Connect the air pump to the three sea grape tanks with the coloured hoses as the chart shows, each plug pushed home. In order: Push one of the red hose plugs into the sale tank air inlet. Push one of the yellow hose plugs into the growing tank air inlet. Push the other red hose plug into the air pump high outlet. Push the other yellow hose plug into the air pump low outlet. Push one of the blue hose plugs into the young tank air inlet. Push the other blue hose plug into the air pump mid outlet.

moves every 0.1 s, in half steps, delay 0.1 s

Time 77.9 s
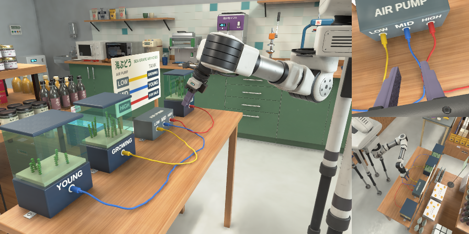C519 R511580519457588519540499591031e531519418

hold
R500500500498500501500
R500500500
hold
hold
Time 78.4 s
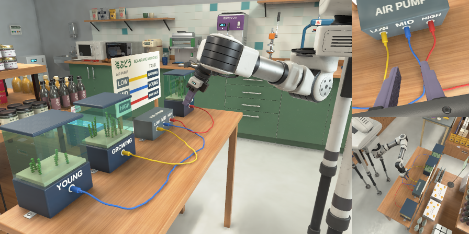C519 R511580519457588519540500591031e531519418

hold
hold
hold
hold
hold
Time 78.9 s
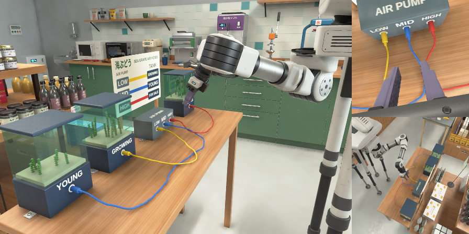C519 R511580519457588519540500591031e531519418

hold
hold
hold
hold
hold
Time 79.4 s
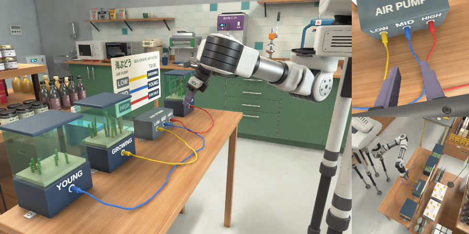C519 R511580519457588519540500591031e531519418

done
